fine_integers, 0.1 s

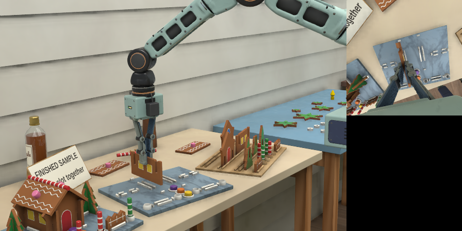R 578 288 101, 0 0 -100, -22 -98 0, 7. Base. Camera -417 1389 549, 61 -76 -22, -78 -62 -3
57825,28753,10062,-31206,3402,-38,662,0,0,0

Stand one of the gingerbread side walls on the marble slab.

57912,28703,9662,-31206,3409,-39,645,15,-2,0
